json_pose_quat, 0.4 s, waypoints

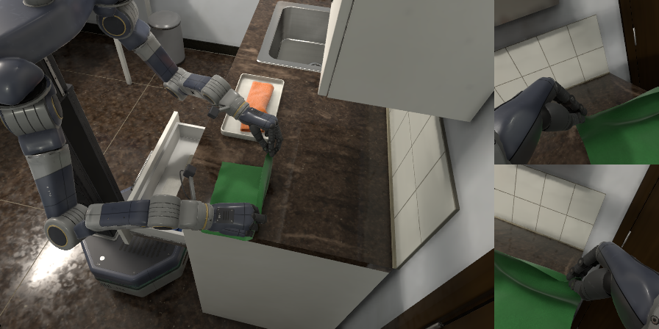R 606 -227 1000, 43 40 -81, 88 0 47, 0, tips 15 42 124, 24 49 125, 6 53 124, -10 43 56, -22 41 51. L 606 -7 1009, 44 -39 -81, -88 -1 -48, 0, tips 15 -42 126, 24 -49 125, 6 -51 126, -10 -43 56, -22 -42 51. Base. Camera 658 -655 1761, -11 61 -79, 97 23 3
{"right": {"position": [0.606, -0.227, 1.000], "rotation": [0.030, 0.635, 0.708, 0.308], "gripper": 0.000, "thumb": [0.015, 0.042, 0.124], "index": [0.024, 0.049, 0.125], "middle": [0.006, 0.053, 0.124], "ring": [-0.010, 0.043, 0.056], "little": [-0.022, 0.041, 0.051]}, "left": {"position": [0.606, -0.007, 1.009], "rotation": [0.035, -0.642, 0.702, -0.307], "gripper": 0.000, "thumb": [0.015, -0.042, 0.126], "index": [0.024, -0.049, 0.125], "middle": [0.006, -0.051, 0.126], "ring": [-0.010, -0.043, 0.056], "little": [-0.022, -0.042, 0.051]}, "base": [0.000, 0.000, 0.000]}

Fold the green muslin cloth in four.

{"right": {"position": [0.576, -0.229, 0.990], "rotation": [0.031, 0.634, 0.708, 0.309], "thumb": [0.017, 0.056, 0.118], "index": [0.021, 0.041, 0.122], "middle": [0.005, 0.048, 0.122], "ring": [-0.011, 0.043, 0.056], "little": [-0.021, 0.041, 0.052]}, "left": {"position": [0.570, -0.010, 0.997], "rotation": [0.058, -0.632, 0.700, -0.327], "gripper": 0.001, "thumb": [0.017, -0.063, 0.118], "index": [0.021, -0.040, 0.122], "middle": [0.006, -0.042, 0.121], "ring": [-0.010, -0.044, 0.056], "little": [-0.021, -0.041, 0.051]}}
